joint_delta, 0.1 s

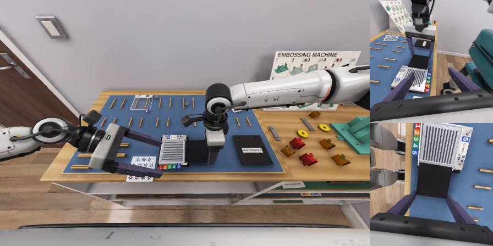R joints 96 27 -107 111 -91 79 -7, 388 -100 898, -1 -7 -100, 100 -1 -1, 99. L joints 75 76 -95 130 -55 37 -47, 320 88 977, 0 -84 -54, -96 -16 25, 112. Torso joints 389. Base. Head 0 50. Camera 147 0 1354, 64 0 -77, 0 -100 0

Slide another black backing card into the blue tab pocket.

R500499501500500500500496 L504500498502493502514500 B500500500 E501500
